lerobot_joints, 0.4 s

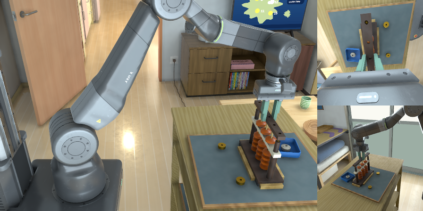R joints -21 44 63 0 72 -72, 639 149 1004, 0 0 -100, -100 -4 0, 22. Torso joints 458. Base. Camera 285 -685 1534, 1 86 -51, 100 -1 0
{"j1.pos": -20.8, "j2.pos": 43.9, "j3.pos": 63.4, "j4.pos": -0.1, "j5.pos": 72.3, "j6.pos": -71.7, "grip.pos": 20, "t1.pos": 458.0, "forward.pos": 0.0, "left.pos": 0.0, "turn_left.pos": 0.0}

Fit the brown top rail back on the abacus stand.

{"j1.pos": -20.8, "j2.pos": 44.4, "j3.pos": 64.3, "j4.pos": -0.1, "j5.pos": 71.0, "j6.pos": -71.7, "grip.pos": 15, "t1.pos": 458.0, "forward.pos": -0.2, "left.pos": 0.0, "turn_left.pos": 0.0}
